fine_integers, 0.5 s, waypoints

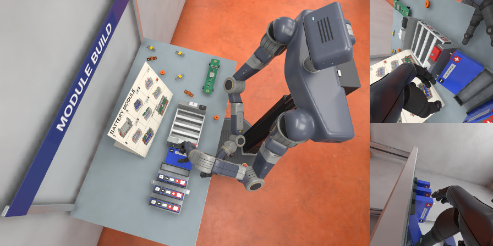R 361 294 52, 96 14 -24, -5 94 33, 96, tips 15 -12 123, 21 106 124, 4 106 125, -13 107 122, -28 104 102. L 478 268 159, 60 17 -78, 20 92 35, 37, tips 15 -21 125, 24 -73 126, 7 -73 126, -10 -40 66, -21 -39 60. Base. Camera 510 481 1244, -4 -33 -94, -100 -3 5
36147,29444,5230,1893,18190,3492,9600,1495,-1207,12305,2111,10568,12423,396,10635,12531,-1254,10672,12162,-2815,10438,10222,47782,26813,15917,3988,24780,3689,3697,1521,-2098,12486,2372,-7293,12590,652,-7298,12550,-991,-3994,6575,-2124,-3930,5971,0,0,0

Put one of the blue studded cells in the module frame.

36900,29318,4592,1895,18209,3482,9600,1492,-1200,12307,2113,10562,12425,393,10631,12533,-1256,10666,12164,-2815,10434,10224,47800,26806,15911,3989,24778,3691,3713,1525,-2077,12487,2369,-7299,12588,649,-7271,12551,-996,-3994,6582,-2077,-3947,5980,-17,7,0
